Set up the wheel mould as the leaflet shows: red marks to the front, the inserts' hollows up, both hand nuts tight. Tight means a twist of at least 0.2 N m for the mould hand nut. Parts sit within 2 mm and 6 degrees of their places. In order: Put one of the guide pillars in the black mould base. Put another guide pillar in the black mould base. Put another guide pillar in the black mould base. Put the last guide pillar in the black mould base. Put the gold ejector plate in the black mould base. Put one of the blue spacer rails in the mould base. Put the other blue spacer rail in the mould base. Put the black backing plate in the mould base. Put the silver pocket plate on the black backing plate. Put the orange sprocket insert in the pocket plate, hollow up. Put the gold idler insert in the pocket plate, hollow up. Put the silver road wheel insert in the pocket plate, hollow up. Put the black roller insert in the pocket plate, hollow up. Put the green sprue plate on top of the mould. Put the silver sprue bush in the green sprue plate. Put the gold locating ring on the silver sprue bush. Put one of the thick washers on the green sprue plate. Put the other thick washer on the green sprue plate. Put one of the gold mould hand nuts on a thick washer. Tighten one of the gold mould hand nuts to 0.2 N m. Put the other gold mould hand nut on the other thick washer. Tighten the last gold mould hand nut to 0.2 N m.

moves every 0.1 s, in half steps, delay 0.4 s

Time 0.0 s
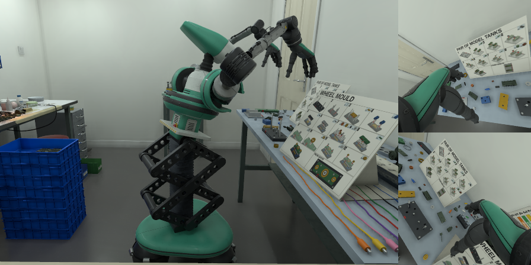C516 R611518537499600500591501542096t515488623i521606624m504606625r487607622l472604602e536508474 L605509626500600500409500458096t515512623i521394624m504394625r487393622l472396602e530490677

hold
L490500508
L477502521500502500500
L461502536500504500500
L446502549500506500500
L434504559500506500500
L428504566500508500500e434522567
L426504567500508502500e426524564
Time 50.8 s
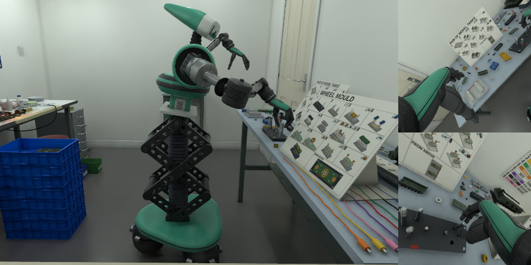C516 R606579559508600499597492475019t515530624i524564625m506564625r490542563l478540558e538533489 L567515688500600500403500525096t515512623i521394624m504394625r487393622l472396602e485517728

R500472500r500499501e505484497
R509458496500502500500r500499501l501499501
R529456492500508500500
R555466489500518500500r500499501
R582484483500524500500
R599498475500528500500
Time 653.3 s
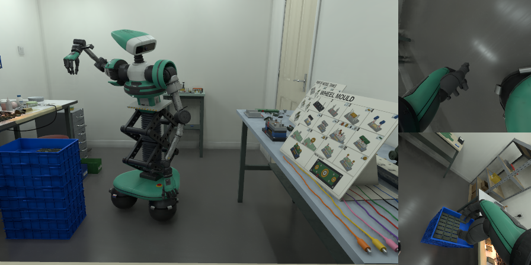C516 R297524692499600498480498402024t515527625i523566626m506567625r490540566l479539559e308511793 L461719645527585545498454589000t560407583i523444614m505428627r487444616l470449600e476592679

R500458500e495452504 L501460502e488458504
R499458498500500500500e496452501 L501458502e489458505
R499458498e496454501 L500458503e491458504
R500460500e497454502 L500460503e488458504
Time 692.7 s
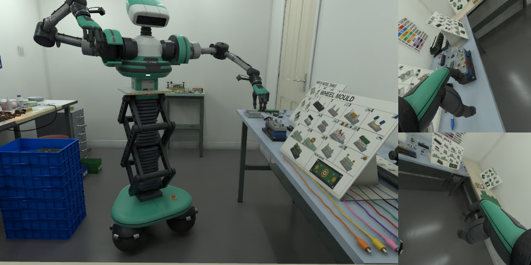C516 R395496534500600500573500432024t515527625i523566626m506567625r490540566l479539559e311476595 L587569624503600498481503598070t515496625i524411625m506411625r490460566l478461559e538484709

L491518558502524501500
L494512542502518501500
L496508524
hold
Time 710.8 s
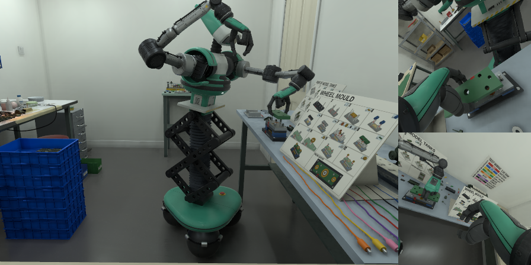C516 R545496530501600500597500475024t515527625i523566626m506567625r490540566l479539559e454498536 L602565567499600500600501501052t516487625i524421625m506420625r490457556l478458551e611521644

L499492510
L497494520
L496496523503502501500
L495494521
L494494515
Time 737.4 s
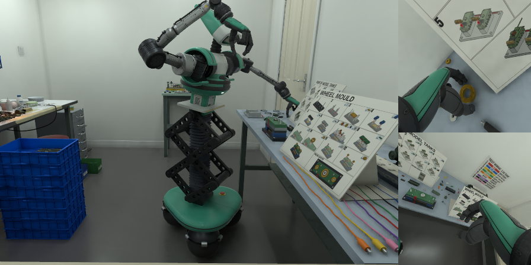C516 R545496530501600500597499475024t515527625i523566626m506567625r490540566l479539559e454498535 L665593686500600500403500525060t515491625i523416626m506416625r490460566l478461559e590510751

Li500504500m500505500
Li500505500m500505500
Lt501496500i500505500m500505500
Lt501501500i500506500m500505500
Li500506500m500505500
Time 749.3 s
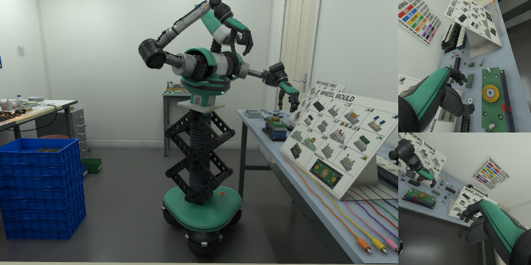C516 R545496530501600500597499475024t515527625i523566626m506567625r490540566l479539559e454498535 L613561575499600500450500586060t515493625i523412626m506424622r490460566l479461559e623530677

hold
Lm500500497
Lt500497501i499501500
L506506503t500489501i499506501
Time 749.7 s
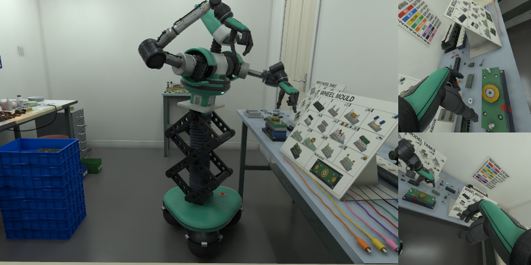C516 R545496530501600500597499475024t515527625i523566626m506567625r490540566l479539559e454498535 L613561575499600500450500586071t515512623i516395624m506457577r490460566l479461559e623530677

L517520507t500485501i500511501
L528536510t500486498i500510500
L536548512t500489493
L544560515t501488486i500508491
L549568519t501490485i501511484
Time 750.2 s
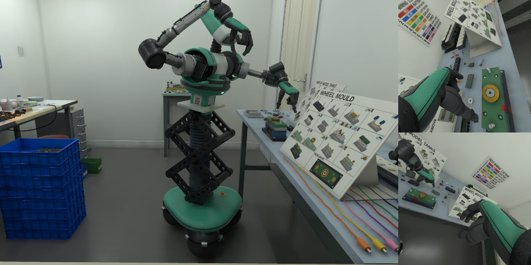C516 R545496530501600500597499475024t515527625i523566626m506567625r490540566l479539559e454498535 L614562575499600500450500586061t515505624i515402626m506457575r490460566l479461559e623531679

L548566517501498497500t501490489i501511483
L542558514t500495495i501509490
L533544510i500503496
L525532509t500497499i500504499
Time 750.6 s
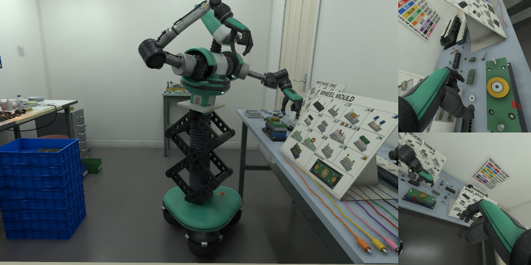C516 R545496530501600500597499475024t515527625i523566626m506567625r490540566l479539559e454498535 L623574578499600500450500586037t516488615i515415622m506457575r490460566l479461559e622536684

L515520506i500502499m500500499e501498506
L505508504500500500500t500491498i501508498m500500497r500499498l500500498e502496504
Lt500500499i500501500m500499500r500499500l500500501
Lt501495498i501507498m500500499r500500499l500500499
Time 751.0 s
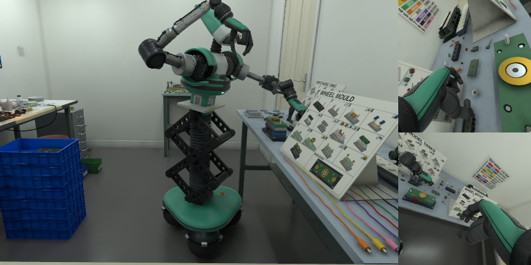C516 R545496530501600500597499475024t515527625i523566626m506567625r490540566l479539559e454498535 L631585580500600500449500586026t516481607i516425608m506457575r490460566l479461559e621539687

Lt500503501i499498501m500500502r500500501l500500501
Lt500499500i500502500m500501500
Lt500503502i499496502m500500501
L500500500t500502501
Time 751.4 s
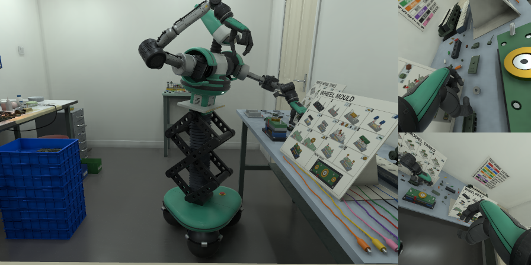C516 R545496530501600500597499475024t515527625i523566626m506567625r490540566l479539559e454498535 L632587581500600500449500586018t516476605i517430607m506456573r490459565l479461559e621538687

hold
hold
L499502498
L493516492
L486530487
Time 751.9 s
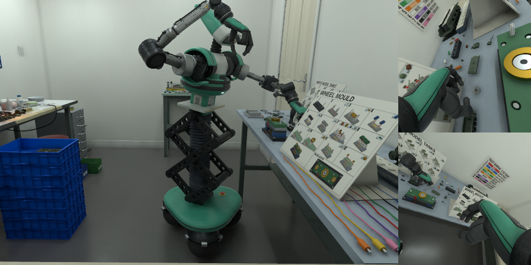C516 R545496530501600500597499475024t515527625i523566626m506567625r490540566l479539559e454498535 L632587581500600500449500586021t517478607i517428608m506457574r490460566l479461559e621538687

L486536487
L493536490
L495528496
L497520499
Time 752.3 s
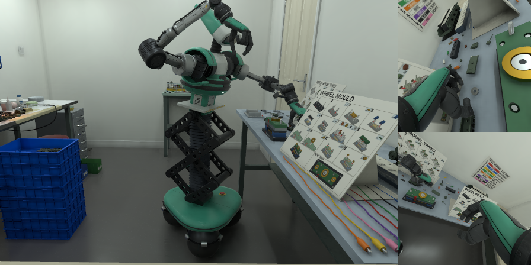C516 R545496530501600500597499475024t515527625i523566626m506567625r490540566l479539559e454498535 L631590580500600500449500586021t517478607i517428608m506456574r490460566l479461559e621540686

L500510500
hold
hold
hold
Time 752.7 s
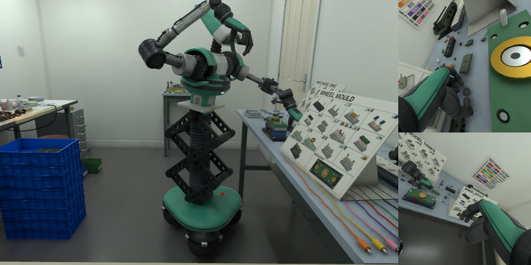C516 R545496530501600500597499475024t515527625i523566626m506567625r490540566l479539559e454498535 L629596578500600500449500586021t517478607i517428608m506456574r490460566l479461559e619543684

Lt501495500i501505500
hold
Li501505500
Lt500498500i500505500
Li500505500
Lt500498500i500505500
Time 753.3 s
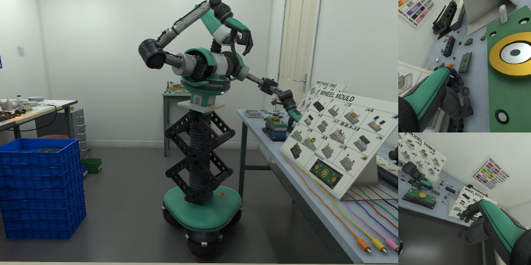C516 R545496530501600500597499475024t515527625i523566626m506567625r490540566l479539559e454498535 L629597578500600500449500586018t517476607i517431608m506456574r490460566l479461559e619543684

Lt500497500i501505500
Lt500500499i500501499
Lt500498498i500503498m500500499r500500499l500500499
Lt500497498m500500497r500500497l501500497
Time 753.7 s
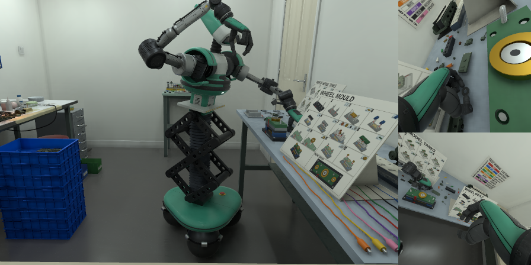C516 R545496530501600500597499475024t515527625i523566626m506567625r490540566l479539559e454498535 L630597578500600500449500586012t517473607i518437608m506456574r490460566l479461559e619543684

Li501503499
Lt501497499i501504499m500500497r500500497
L500502500m500500497r500500497l500500498
Lt500498499m500500497l500500498
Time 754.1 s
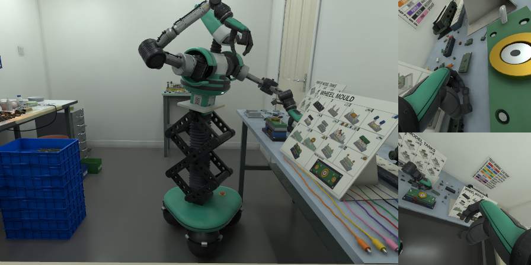C516 R545496530501600500597499475024t515527625i523566626m506567625r490540566l479539559e454498535 L630597578500600500449500586010t517472606i518438607m506456574r490460565l478461559e619543684

Lm500500497r500500497l500500498
L500492500m500500497l500499498
L500476500
L495454503m500500497r500499498l500499498
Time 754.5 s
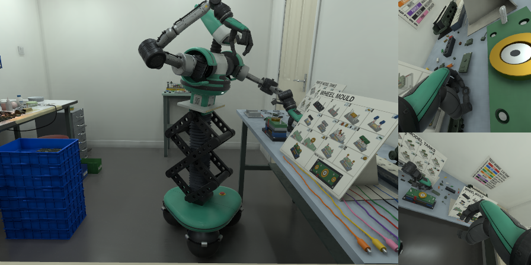C516 R545496530501600500597499475024t515527625i523566626m506567625r490540566l479539559e454498535 L630596578500600500449500586009t518471607i518437608m506456570r490460562l479461556e619543684

L485438506500496500500e511474503
L473426510500494500500
L465416515500490500500m500499500r499499499
L456412519501488502500
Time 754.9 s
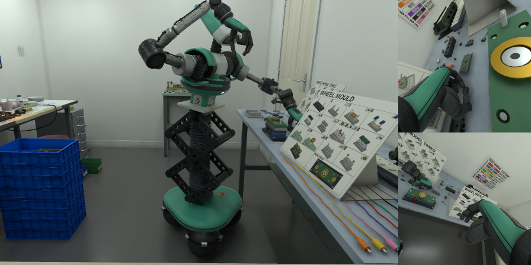C516 R545496530501600500597500475024t515527625i523566626m506567625r490540566l479539559e454498535 L629593578500600500449500586009t518471607i518438608m507456566r490460559l479460554e620541685

L450412521501488502500
L440424524502484499500
L426446531502480499500e505480488
L422476533501480502500e502492487
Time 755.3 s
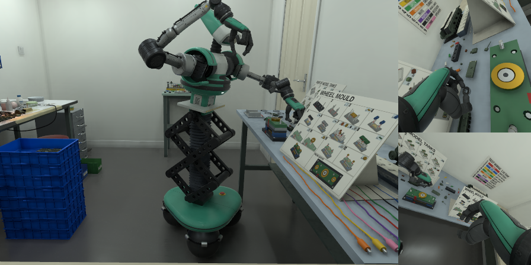C516 R545496530501600500597499475024t515527625i523566626m506567625r490540566l479539559e454498535 L623577581500600499444501583009t518471607i518438608m507456565r490459558l478459552e622536686

L429508529501482502500
L450530521503488501500
L478536510502494499500
L495528503
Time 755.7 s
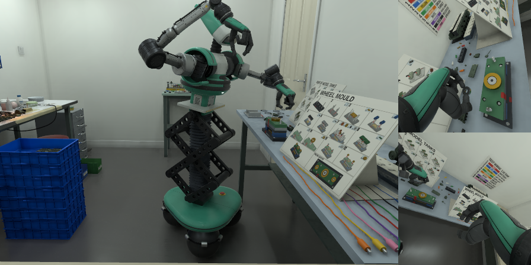C516 R545496530501600500597499475024t515527625i523566626m506567625r490540566l479539559e454498535 L610563587501600499434501575009t518471607i518438608m506455565r490458557l478459552e623532684

L498514501
hold
hold
hold
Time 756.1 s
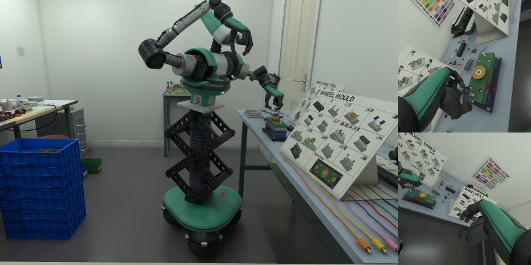C516 R545496530501600500597499475024t515527625i523566626m506567625r490540566l479539559e454498535 L601568591501600500429501570009t518471607i518438608m506455565r490458557l478459552e622536683

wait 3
L501500502500500496500
L501502506501500493500
L501504506
L501506502499500498500
L500506500
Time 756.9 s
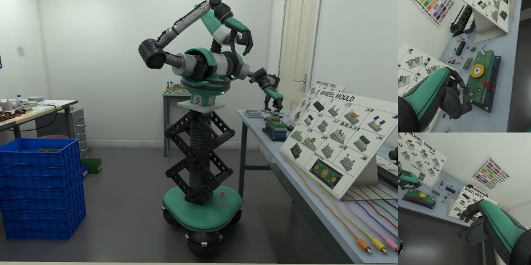C516 R545496530501600500597499475024t515527625i523566626m506567625r490540566l479539559e454498535 L601569591501600500429501570009t518471607i518438608m506455565r490458557l478459552e622536684

L500506500
L500506500
L500504500
L500502500
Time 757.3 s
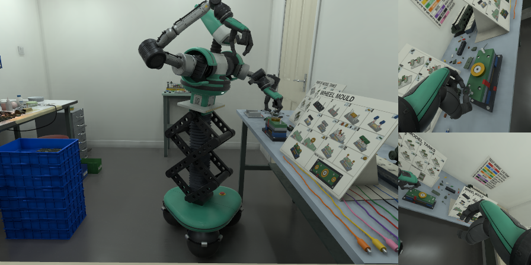C516 R545496530501600500597499475024t515527625i523566626m506567625r490540566l479539559e454498535 L602570592504600500429503570009t518471607i518438608m506455565r490458557l478459552e622537684

hold
hold
hold
hold
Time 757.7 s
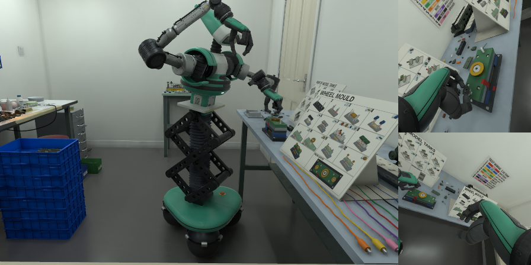C516 R545496530501600500597499475024t515527625i523566626m506567625r490540566l479539559e454498535 L602572592504600500429503570009t518471607i518438608m506455565r490458557l478459552e622537684

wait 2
L500512500
L500524500
L500524500
L500514500
L500506500
hold
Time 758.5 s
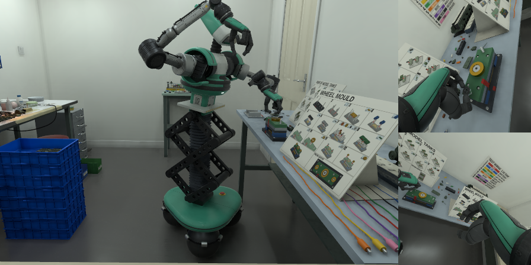C516 R545496530501600500597499475024t515527625i523566626m506567625r490540566l479539559e454498535 L602574592504600500429503570009t517471607i518438608m506455565r490458557l478459552e621538685

hold
hold
hold
hold
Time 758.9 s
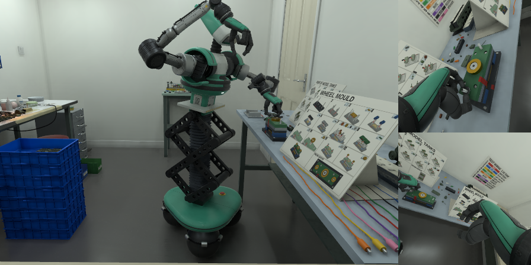C516 R545496530501600500597499475024t515527625i523566626m506567625r490540566l479539559e454498535 L602576592504600499429503570009t517471607i518438608m506455565r490458557l478459552e621539685

hold
Li500503499
Lt501500500i500501500
Lt500501500i500499500
Lt500502500i500498500
Lt500503501i500497500
Lt500504500i500496500
Lt499506501i499493500m500501504r500500502l500500502
Lt499504499m500500506r500500504l500500503
Lm500500506r500501503l500501503
Lt500500499m500500505r501503504l500500502
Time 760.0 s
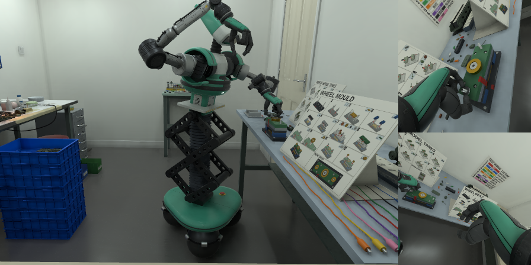C516 R545496530501600500597499475024t515527625i523566626m506567625r490540566l479539559e454498535 L602576592504600500429503570014t517474607i518435608m506455565r490458557l478459552e621539685

Li500500499m500501504r500502504l501502503
Lr500501503l501501504
Ll501501503
Lr500499501
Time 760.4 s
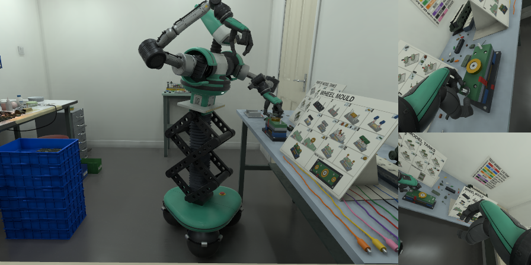C516 R545496530501600500597499475024t515527625i523566626m506567625r490540566l479539559e454498535 L602576592504600500429503570020t517478606i517429608m506456572r490460561l478460555e621539685

Lr500499501l500500501
L498488501t500501500i500499500r500499501
L498470501
L502454504r500500501e509474495
L507446510
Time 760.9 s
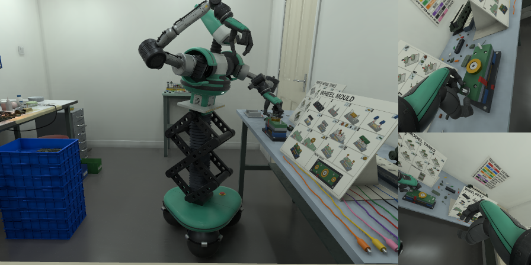C516 R545496530501600500597499475024t515527625i523566626m506567625r490540566l479539559e454498535 L602576592504600500429503570020t517478606i517429607m506457574r490460565l479461559e621539685

L527454529
L550474555
L568490575
L573500583501500502500
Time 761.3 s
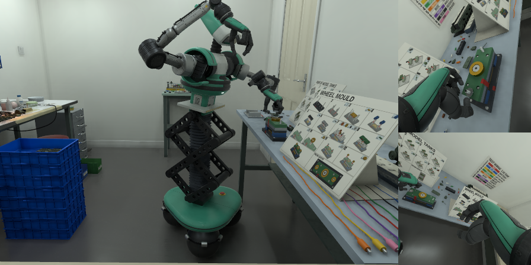C516 R545496530501600500597499475024t515527625i523566626m506567625r490540566l479539559e454498535 L602569592504600499429503570021t517478606i517428607m506457574r490460566l478461560e622535685

L575504584e476474615
L574506582e468468609
L572504582
L569504585499500503500
